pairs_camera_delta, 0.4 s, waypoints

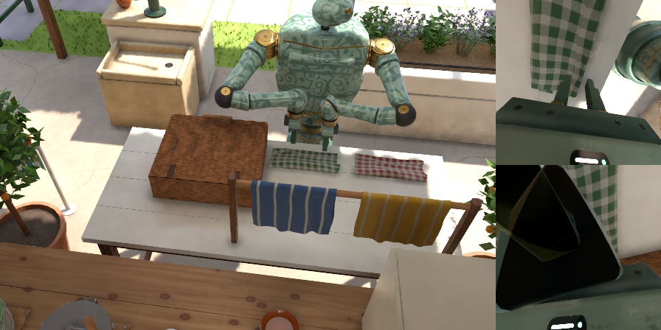R 201 -117 2008, 1 75 66, -13 66 -74, 28. L 340 -85 2020, -1 76 64, 13 -64 76, 28. Base. Camera 1474, 0 -68 -73

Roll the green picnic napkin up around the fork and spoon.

R: position x=-35 y=-33 z=-112 rotation rx=+0.6 ry=-9.4 rz=-24.1 | L: position x=-31 y=+21 z=-47 rotation rx=+5.5 ry=+0.4 rz=-0.4 | base forward=+0 left=+0 turn_left=+0.0
